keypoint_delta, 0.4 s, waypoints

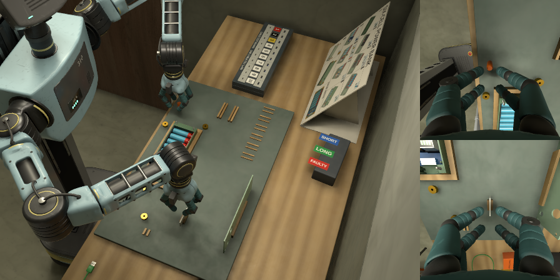R -77 1094 601, 0 100 2, 92 1 -39, 18, tips 19 -17 131, 19 17 131, -19 17 131, -19 -17 131. L -114 1135 1010, 0 100 0, 92 0 -40, 19, tips 19 18 131, 19 -18 131, -19 -18 131, -19 19 131. Base. Camera 1199, 0 80 60, 100 0 0

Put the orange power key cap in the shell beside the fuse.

R500500500504500498496500502t500500500i500500500m500500500r500500500 L499518500503501496495501500t500501500i500500500m500500500r500501499
